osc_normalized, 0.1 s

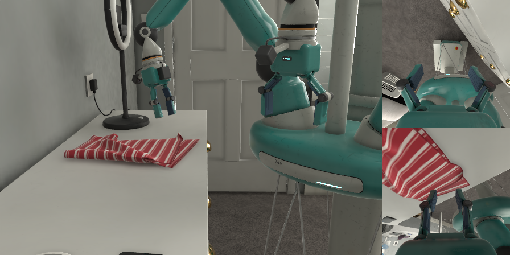R 310 -405 900, -3 29 -96, -99 -12 0, 43. L 393 71 972, 0 0 -100, 0 -100 0, 96. Camera 951 409 1127, -65 -71 -26, -73 68 -1

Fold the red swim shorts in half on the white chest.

[-0.038, 0.030, -0.020, 0.017, -0.012, -0.048, 0.11, 0.000, 0.000, 0.000, 0.000, 0.000, 0.000, -1.00]
